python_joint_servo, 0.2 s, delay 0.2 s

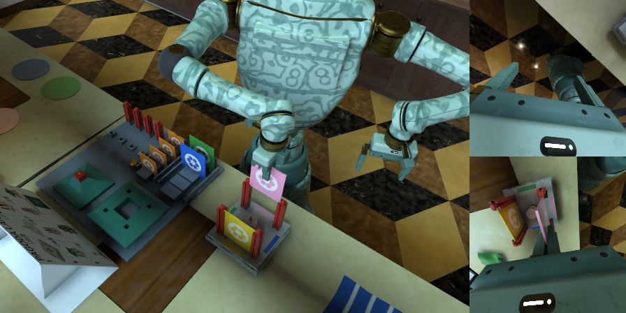R joints 96 13 -95 90 122 -102 42, 464 -12 238, 0 0 -100, -92 40 0, 3. L joints 79 72 -81 131 -132 106 -154, 348 296 217, -1 -1 -100, 0 -100 1, 110. Torso joints 356. Base. Camera 1108 12 1009, -66 -12 -74, -23 97 5
right.servo_j([1.678, 0.233, -1.664, 1.569, 2.124, -1.777, 0.732])
right.gripper.move(0.003)
left.servo_j([1.375, 1.258, -1.422, 2.292, -2.305, 1.847, -2.695])
left.gripper.move(0.110)
torso.move(0.356)
base.move(0.000, 0.000, 0.000)

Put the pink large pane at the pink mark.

right.servo_j([1.585, 0.227, -1.661, 1.552, 2.021, -1.758, 0.730])
right.gripper.move(0.000)
left.servo_j([1.372, 1.257, -1.424, 2.291, -2.306, 1.844, -2.694])
torso.move(0.357)
